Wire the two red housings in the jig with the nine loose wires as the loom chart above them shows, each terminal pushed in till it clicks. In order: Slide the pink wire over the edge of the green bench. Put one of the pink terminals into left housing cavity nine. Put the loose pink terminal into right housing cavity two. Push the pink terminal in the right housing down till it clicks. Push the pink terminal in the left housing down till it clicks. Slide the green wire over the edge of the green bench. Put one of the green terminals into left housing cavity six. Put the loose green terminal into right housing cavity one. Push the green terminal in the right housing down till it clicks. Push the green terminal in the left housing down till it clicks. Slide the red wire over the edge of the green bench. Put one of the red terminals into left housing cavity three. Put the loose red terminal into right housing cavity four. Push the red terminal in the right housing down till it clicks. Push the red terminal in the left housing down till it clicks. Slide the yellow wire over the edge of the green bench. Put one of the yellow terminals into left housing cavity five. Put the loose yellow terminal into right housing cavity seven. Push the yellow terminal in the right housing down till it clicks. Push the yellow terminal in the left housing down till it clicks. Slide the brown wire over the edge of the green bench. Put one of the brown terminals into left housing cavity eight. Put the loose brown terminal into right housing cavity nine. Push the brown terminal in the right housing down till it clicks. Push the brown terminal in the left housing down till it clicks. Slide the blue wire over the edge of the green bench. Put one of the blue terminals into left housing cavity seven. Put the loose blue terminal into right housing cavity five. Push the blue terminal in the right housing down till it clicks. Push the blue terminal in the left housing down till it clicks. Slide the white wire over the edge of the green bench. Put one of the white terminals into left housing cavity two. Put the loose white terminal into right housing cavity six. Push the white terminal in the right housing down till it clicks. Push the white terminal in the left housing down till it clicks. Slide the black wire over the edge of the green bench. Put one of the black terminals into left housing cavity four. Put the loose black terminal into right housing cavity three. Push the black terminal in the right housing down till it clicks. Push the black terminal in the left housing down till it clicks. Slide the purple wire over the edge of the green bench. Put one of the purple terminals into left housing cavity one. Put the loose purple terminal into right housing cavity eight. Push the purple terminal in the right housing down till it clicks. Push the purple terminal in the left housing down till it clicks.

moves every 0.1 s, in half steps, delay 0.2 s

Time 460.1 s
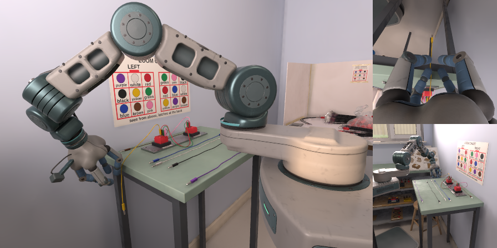C512 R434575395526585546467463587028t500476658i523500657m500523657r476500657e470482360

R497518499501508502500
hold
hold
hold
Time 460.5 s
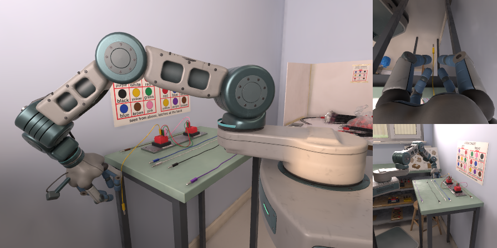C512 R433583395531585543478462590028t500476658i523500657m500523657r476500657e467488359

R503518503
R507538506501500497500
R510556509503500497500
R512564510504500499500e496546506
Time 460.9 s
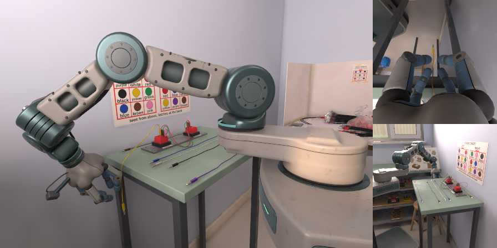C512 R434585395531585543478462590028t500476658i523500657m500523657r476500657e467491360

R519550516504500499500
R521530522t500505500i495500500m500495500r505500500
R515516518
R512508515t500505500i495500500m500495500r505500500
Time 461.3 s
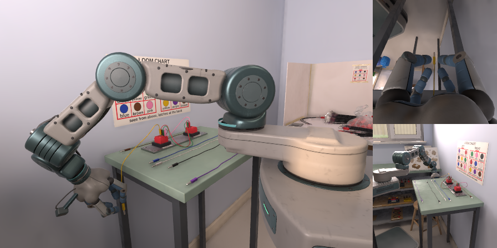C512 R437597398533583545477460589028t500476658i523500657m500523657r476500657e466498362

R507502508t500506500i495500500m500495500r505500500
Rt500505500i495500500m500495500r505500500
Rt500506500i495500500m500495500r505500500
Rt500506500i495500500m500495500r505500500
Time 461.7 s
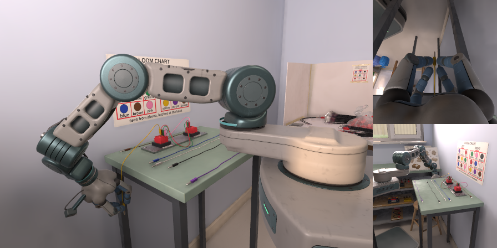C512 R440598401533583545477460589015t500484658i517500658m500517657r482500657e467497363

Rt500506500i495500500m500495500r505500500
Rt500506500i495500500m500495500r505500500
Rt500507499i494500499m500494499r506500499
Rt500508499i493500499m500493499r507500499
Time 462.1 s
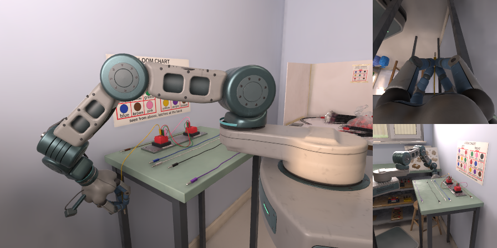C512 R439598401533583545477460589004t500490659i513500658m500512658r487500658e467497363

R499496498t500508498i492500499m500492499r508500499
R493484492t500504497i491500498m500491498r509500498
R488466485t500504497i490500498m500490498r510500498
R487442483500494500500t500512494i486500493m500486493r514500493
